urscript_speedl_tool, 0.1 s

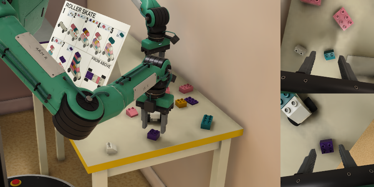R 64 757 1211, 1 100 0, 90 -1 -44, 54. L 76 726 1611, -1 100 1, -78 0 -62, 54. Base. Camera 799, 1 47 89, 100 -3 0

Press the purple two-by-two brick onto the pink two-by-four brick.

speedl(in_tool([0.003, -0.006, 0.059, 0.01, -0.01, 0.10]), a=5) # right
rq_move(129) # right
speedl(in_tool([0.000, 0.000, 0.000, 0.00, 0.00, 0.00]), a=5) # left
rq_move(130) # left
set_base([0.000, 0.000, 0.00])
